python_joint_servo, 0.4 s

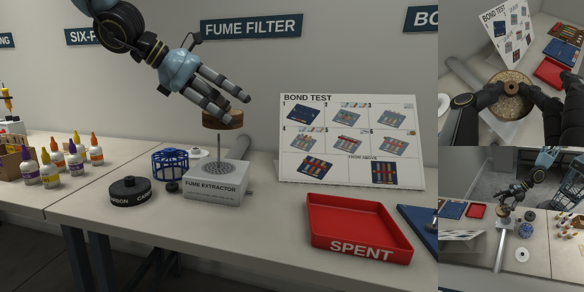R joints 14 46 20 102 29 -23 52, 951 -11 256, 80 -6 -60, -6 -100 2, 21, tips 0 -22 175, 30 99 174, 0 22 178, -30 96 175. Torso joints 589. Camera 720 -564 334, 36 88 -31, 93 -38 0
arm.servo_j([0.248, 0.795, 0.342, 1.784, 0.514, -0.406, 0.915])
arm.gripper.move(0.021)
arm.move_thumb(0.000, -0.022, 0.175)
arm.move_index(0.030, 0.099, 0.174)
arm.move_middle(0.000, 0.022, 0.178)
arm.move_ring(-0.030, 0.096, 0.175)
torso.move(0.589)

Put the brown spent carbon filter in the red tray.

arm.servo_j([0.278, 0.890, 0.292, 1.616, 0.522, -0.326, 0.889])
arm.gripper.move(0.006)
arm.move_thumb(0.000, -0.008, 0.169)
arm.move_index(0.030, 0.096, 0.176)
arm.move_middle(0.000, -0.003, 0.168)
arm.move_ring(-0.030, 0.095, 0.176)
